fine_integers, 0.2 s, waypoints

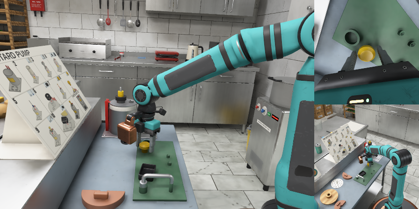R 388 -409 33, 0 0 -100, -50 87 0, 60. Camera 666 336 469, -38 -87 -31, -92 38 5
38827,-40913,3264,8148,-30315,22,5997

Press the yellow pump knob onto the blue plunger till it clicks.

38800,-40919,3325,8146,-30317,24,2899
